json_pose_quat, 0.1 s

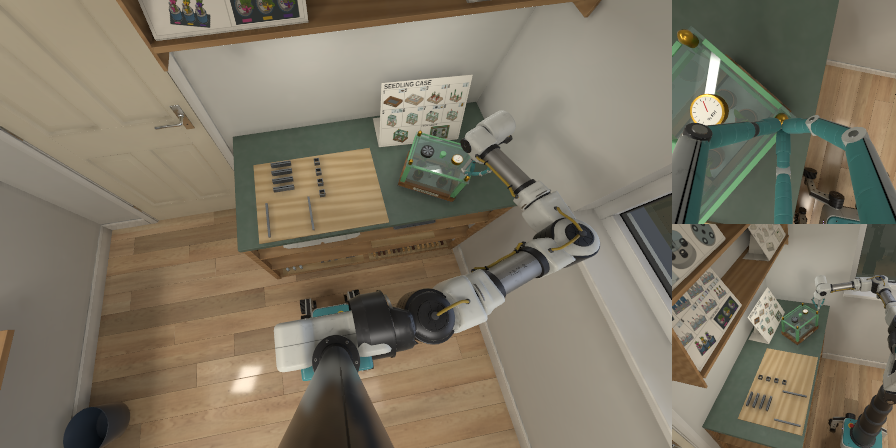R 504 -642 243, 4 -24 -97, -95 30 -11, 1, tips 0 -10 199, 5 2 201, -5 2 201. Base. Camera 30 -22 1162, 36 -5 -93, -17 -99 -1
{"arm": {"position": [0.504, -0.642, 0.243], "rotation": [0.053, 0.580, -0.805, 0.109], "gripper": 0.001, "thumb": [0.000, -0.010, 0.199], "index": [0.005, 0.002, 0.201], "middle": [-0.005, 0.002, 0.201]}, "base": [0.000, 0.000, 0.000]}

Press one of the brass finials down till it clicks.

{"arm": {"position": [0.509, -0.646, 0.245], "rotation": [0.022, 0.536, -0.842, 0.050], "gripper": 0.000, "thumb": [0.000, -0.005, 0.199], "index": [0.002, 0.001, 0.200], "middle": [-0.003, 0.002, 0.199]}}
